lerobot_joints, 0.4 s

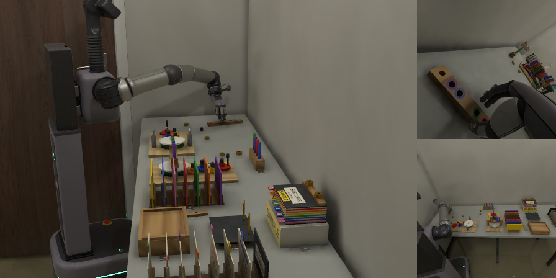R joints 105 -4 45 42 107 99 -49, 598 -81 30, 0 0 -100, -11 -99 0, 33, tips 13 16 104, 20 61 105, 6 62 105, -8 34 55. Torso joints 599. Base. Camera -320 -2177 655, 36 88 -30, 92 -38 -1
{"j1.pos": 105.3, "j2.pos": -3.6, "j3.pos": 45.2, "j4.pos": 42.2, "j5.pos": 107.4, "j6.pos": 98.8, "j7.pos": -49.1, "grip.pos": 41, "thumb_x.pos": 12.7, "thumb_y.pos": 15.9, "thumb_z.pos": 104.2, "index_x.pos": 20.3, "index_y.pos": 61.3, "index_z.pos": 105.0, "middle_x.pos": 5.6, "middle_y.pos": 61.9, "middle_z.pos": 105.2, "ring_x.pos": -8.3, "ring_y.pos": 33.8, "ring_z.pos": 55.1, "t1.pos": 599.2, "forward.pos": 0.0, "left.pos": 0.0, "turn_left.pos": 0.0}

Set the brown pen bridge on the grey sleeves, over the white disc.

{"j1.pos": 103.4, "j2.pos": -3.8, "j3.pos": 44.9, "j4.pos": 41.8, "j5.pos": 106.9, "j6.pos": 97.6, "j7.pos": -48.1, "grip.pos": 26, "thumb_x.pos": 12.8, "thumb_y.pos": 21.5, "thumb_z.pos": 104.2, "index_x.pos": 20.3, "index_y.pos": 53.3, "index_z.pos": 105.4, "middle_x.pos": 5.6, "middle_y.pos": 54.2, "middle_z.pos": 105.2, "ring_x.pos": -8.5, "ring_y.pos": 33.6, "ring_z.pos": 55.3, "t1.pos": 599.2, "forward.pos": 0.0, "left.pos": 0.0, "turn_left.pos": 0.0}
